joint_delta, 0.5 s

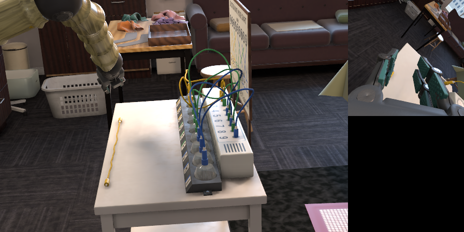R joints 117 32 46 112 27 -8 47, 715 80 968, 18 83 -53, 94 1 34, 44. Torso joints 622. Base. Camera 303 -1841 1515, 30 90 -33, 94 -33 -6

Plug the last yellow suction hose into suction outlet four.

R291554671475551563503500 B500500500
